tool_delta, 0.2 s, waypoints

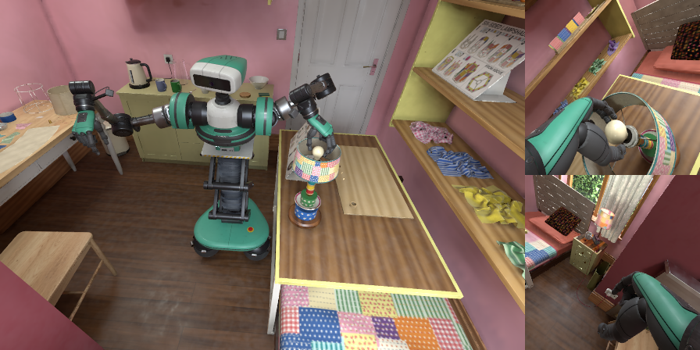R -603 555 808, 16 99 -1, 4 -2 -100, 39, tips 15 10 125, 15 83 126, 6 44 74, -10 40 66, -21 39 59. L 233 536 798, 1 100 1, -88 0 48, 47, tips 16 -16 124, 24 -78 125, 6 -78 125, -10 -40 63, -22 -40 56. Base. Camera 1705, 2 64 77, 100 -3 0

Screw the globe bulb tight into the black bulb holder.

R500501500500500500501t500500500i500501500m500500500r500500500l501500500 L501500501500500447501t501500500i500500500m500500500r500500502l500500501 B500500500
